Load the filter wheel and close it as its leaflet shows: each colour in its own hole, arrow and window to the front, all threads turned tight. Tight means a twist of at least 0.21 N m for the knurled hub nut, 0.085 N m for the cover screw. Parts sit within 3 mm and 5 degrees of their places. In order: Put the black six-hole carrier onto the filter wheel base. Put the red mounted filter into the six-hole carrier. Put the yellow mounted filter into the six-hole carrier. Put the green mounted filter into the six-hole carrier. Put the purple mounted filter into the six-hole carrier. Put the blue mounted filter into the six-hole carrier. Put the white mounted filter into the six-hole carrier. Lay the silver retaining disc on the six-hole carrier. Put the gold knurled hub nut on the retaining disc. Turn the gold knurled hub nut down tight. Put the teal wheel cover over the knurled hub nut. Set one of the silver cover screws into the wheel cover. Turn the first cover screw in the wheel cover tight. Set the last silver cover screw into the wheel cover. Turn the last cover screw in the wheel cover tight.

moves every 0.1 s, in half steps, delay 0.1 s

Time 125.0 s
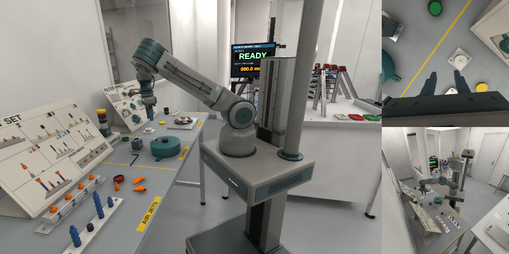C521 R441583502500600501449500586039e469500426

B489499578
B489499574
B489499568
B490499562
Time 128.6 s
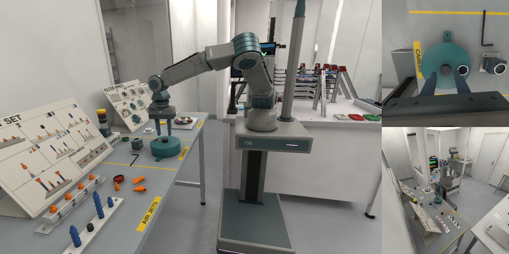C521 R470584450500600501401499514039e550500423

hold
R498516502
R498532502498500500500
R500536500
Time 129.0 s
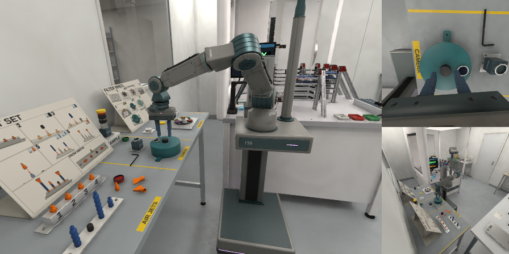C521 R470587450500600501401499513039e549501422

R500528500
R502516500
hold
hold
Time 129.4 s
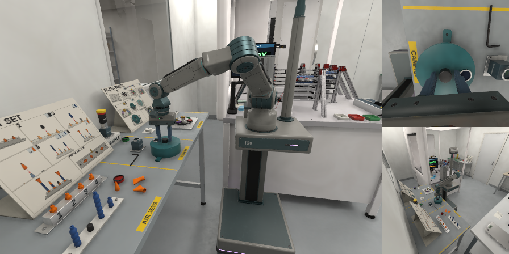C521 R470592450500600501401500514039e548503422

R500498500500500500461
hold
hold
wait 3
R500478500
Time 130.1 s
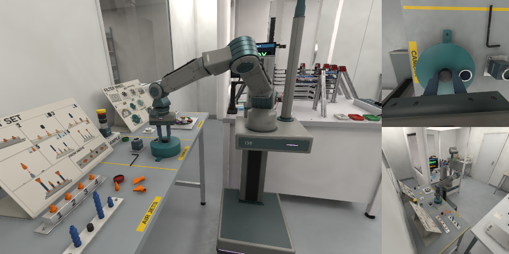C521 R470592450500600501401500514028e548503422

R500458502
R503452510500498502500
R505458523500492500500
R509468550500470500500e501472524
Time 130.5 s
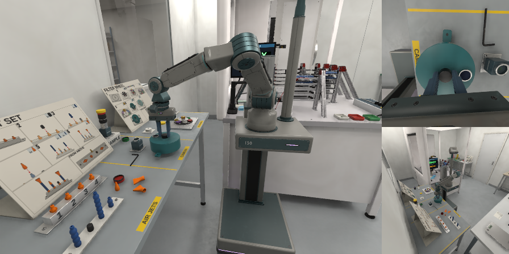C521 R471584451499600501401499512028e550498424

R514476575500448500500
R518482585500434500500
R517484583500426500500
R516486577500424498500
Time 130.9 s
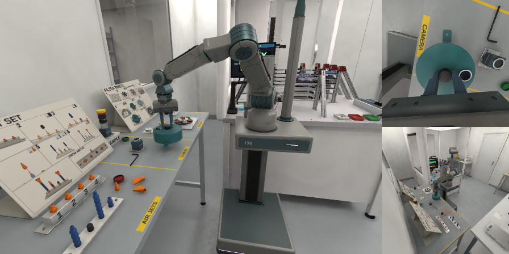C521 R473580465499600500402499479028e549491432

R514488573500424498500
R515490569500424500500e494466558
R513490564500424500500e496470556
R514490562500424498500e498472556
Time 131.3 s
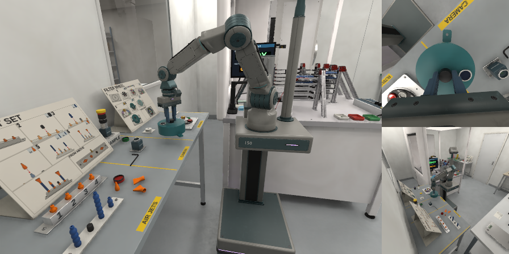C521 R476578481499600500429499429028e547482445

R512490562500424500500e498474558
R512490560500426500500
R514492560500426500500
R514492560500424498500
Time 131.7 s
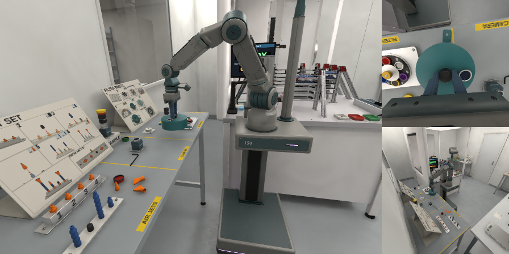C521 R478576494500600500478500402028e547477457

R514492562500424500500
R512494560500424500500
R514494562500426500500
R513494564502426500500
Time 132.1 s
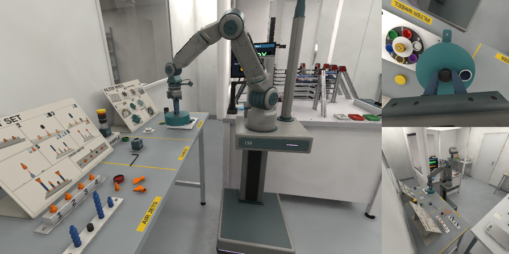C521 R481575509500600500541500409028e547472472

R513494566502424500500
R514496571500424500500e496496542
R516496577500426500500
R517498581500428500500
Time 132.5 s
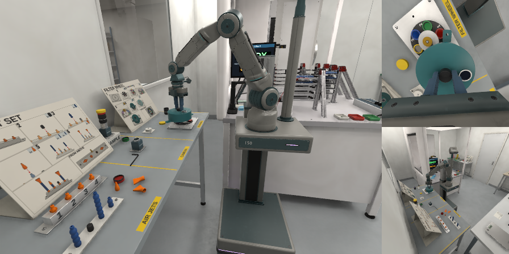C521 R484575522500600501580501439028e547471480

R517500583502432500500
R515506569502450500500
R510510546500468500500
R505506521500484500500
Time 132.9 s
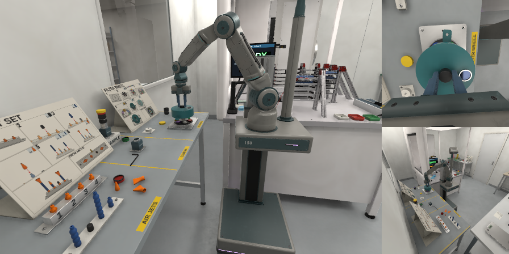C521 R487575539500600501598501483028e545472490

hold
R500498500
hold
R500502500
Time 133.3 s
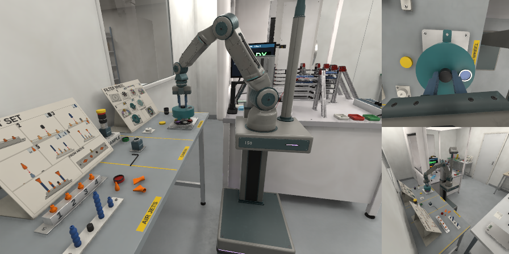C521 R488576541499600501599501490028e544472492

R500514500
R498528502
R496538501
R496540501
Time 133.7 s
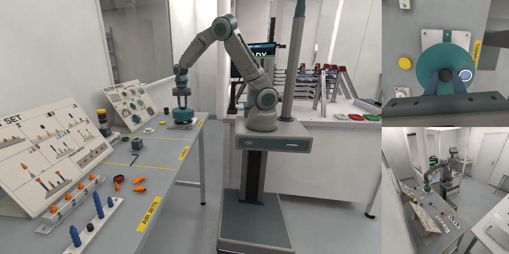C521 R487580542500600501599501490028e542473492

R500534500
R500524500
R500518500
R500512500
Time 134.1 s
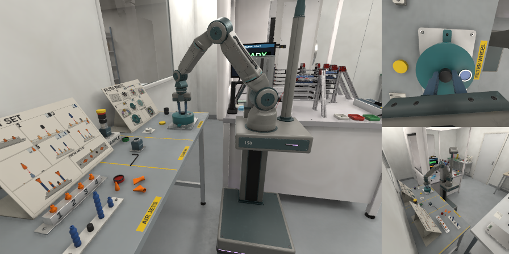C521 R487587542500600501599501489028e538476493

R500506500
hold
hold
R500498500
hold
